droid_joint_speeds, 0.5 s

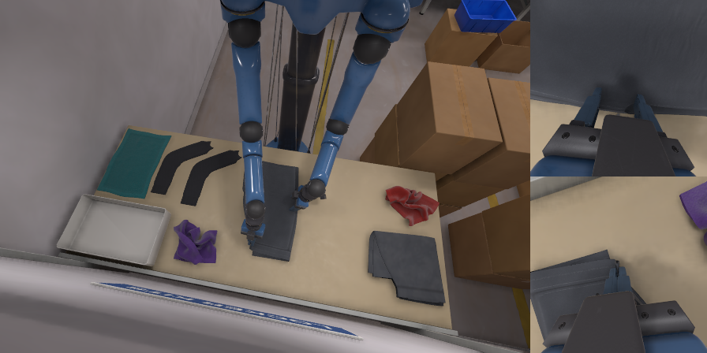R joints -14 32 49 -9 -58 21, 687 -93 32, 41 -3 -91, -7 -100 0, 4. L joints -11 5 88 18 -89 -77, 465 69 22, 1 -31 -95, -100 -2 -1, 60. Torso joints 745. Base. Camera 876 -1 1186, -41 -7 -91, -18 98 0

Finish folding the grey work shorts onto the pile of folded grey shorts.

[-0.01, 0.08, -0.12, -0.01, 0.04, 0.02, 0.94, 0.00, 0.00, 0.00, 0.00, 0.00, 0.00, 0.36, 0.000, 0.000, 0.000, 0.000]
